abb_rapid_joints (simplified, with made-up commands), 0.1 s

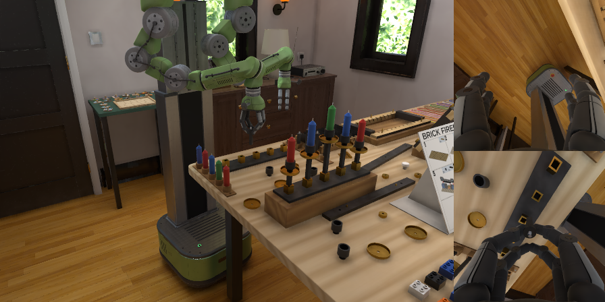R joints -41 -36 88 52 134 130 -29, 351 44 139, -1 2 -100, -92 -40 0, 6, tips 18 -10 146, 18 12 146, -18 5 145, -18 -5 145. L joints 80 -51 75 85 53 -139 108, 128 465 127, 0 0 -100, 70 -71 0, 126, tips 18 74 147, 18 -74 147, -18 -74 147, -18 74 147. Torso joints 736. Base. Camera 1305 -827 599, -73 56 -40, 61 79 -2
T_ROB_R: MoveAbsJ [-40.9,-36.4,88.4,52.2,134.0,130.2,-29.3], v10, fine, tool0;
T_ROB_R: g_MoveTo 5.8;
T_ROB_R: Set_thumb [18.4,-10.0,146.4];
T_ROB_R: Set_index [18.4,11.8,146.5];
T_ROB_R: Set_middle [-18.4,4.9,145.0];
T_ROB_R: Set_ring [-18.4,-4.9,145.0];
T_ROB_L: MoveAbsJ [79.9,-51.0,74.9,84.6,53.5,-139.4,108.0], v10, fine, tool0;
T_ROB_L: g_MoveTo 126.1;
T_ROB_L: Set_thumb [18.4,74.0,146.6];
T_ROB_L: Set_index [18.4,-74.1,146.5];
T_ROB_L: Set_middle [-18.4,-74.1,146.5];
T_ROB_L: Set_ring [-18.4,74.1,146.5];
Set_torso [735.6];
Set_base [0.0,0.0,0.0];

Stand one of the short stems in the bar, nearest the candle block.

T_ROB_R: MoveAbsJ [-32.1,-46.4,88.6,61.9,133.2,131.0,-21.2], v400, fine, tool0;
T_ROB_R: g_MoveTo 0.0;
T_ROB_R: Set_thumb [18.4,10.3,135.7];
T_ROB_R: Set_index [18.4,-17.5,129.8];
T_ROB_R: Set_middle [-18.4,-19.8,129.5];
T_ROB_R: Set_ring [-18.4,19.8,129.5];
T_ROB_L: MoveAbsJ [79.9,-51.0,74.8,84.7,53.4,-139.3,108.0], v10, fine, tool0;
Set_base [0.0,-0.1,0.0];
